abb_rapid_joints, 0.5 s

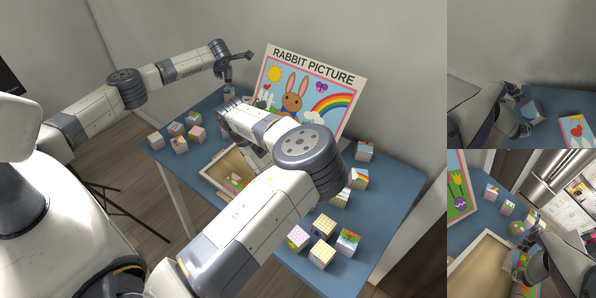R joints 102 8 -115 87 94 -103 164, 524 -79 923, 0 0 -100, 0 -100 0, 40, tips 15 18 124, 24 72 125, 6 73 125, -10 43 56, -22 42 51. L joints 83 21 -83 36 50 -70 65, 792 324 925, 0 -1 -100, -72 -69 1, 54, tips 15 -12 124, 24 -82 126, 6 -81 125, -10 -41 66, -21 -39 60. Torso joints 669. Base. Camera 127 -376 1588, 44 52 -73, 69 -72 -10
T_ROB_R: MoveAbsJ [102.5,7.9,-115.4,86.6,94.5,-103.4,164.0], vmax, fine, tool0;
T_ROB_R: g_MoveTo 39.7;
T_ROB_R: Set_thumb [15.1,17.8,124.3];
T_ROB_R: Set_index [23.7,72.0,125.3];
T_ROB_R: Set_middle [6.1,73.0,124.9];
T_ROB_R: Set_ring [-10.0,43.0,55.6];
T_ROB_R: Set_little [-21.8,41.7,51.0];
T_ROB_L: MoveAbsJ [83.5,20.7,-82.8,35.7,49.8,-69.9,64.9], vmax, fine, tool0;
T_ROB_L: g_MoveTo 54.3;
T_ROB_L: Set_thumb [14.8,-12.0,124.1];
T_ROB_L: Set_index [24.0,-81.5,125.7];
T_ROB_L: Set_middle [6.4,-81.0,125.5];
T_ROB_L: Set_ring [-9.6,-40.6,66.0];
T_ROB_L: Set_little [-21.5,-38.9,59.6];
Set_torso [669.0];
Set_base [0.0,0.0,0.0];

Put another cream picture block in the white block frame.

T_ROB_R: MoveAbsJ [102.2,8.2,-115.5,87.1,94.1,-103.1,164.2], vmax, fine, tool0;
T_ROB_R: g_MoveTo 25.1;
T_ROB_R: Set_thumb [16.9,38.5,119.4];
T_ROB_R: Set_index [22.9,59.7,122.6];
T_ROB_R: Set_middle [5.9,64.9,122.8];
T_ROB_R: Set_ring [-10.3,42.5,55.6];
T_ROB_R: Set_little [-21.2,41.2,51.8];
T_ROB_L: MoveAbsJ [83.2,20.7,-82.9,35.8,49.4,-69.6,65.3], vmax, fine, tool0;
T_ROB_L: g_MoveTo 54.6;
T_ROB_L: Set_thumb [14.9,-11.5,124.2];
T_ROB_L: Set_index [24.0,-82.1,125.7];
T_ROB_L: Set_middle [6.4,-80.9,125.5];
T_ROB_L: Set_ring [-9.7,-40.6,65.8];
T_ROB_L: Set_little [-20.9,-39.5,58.9];
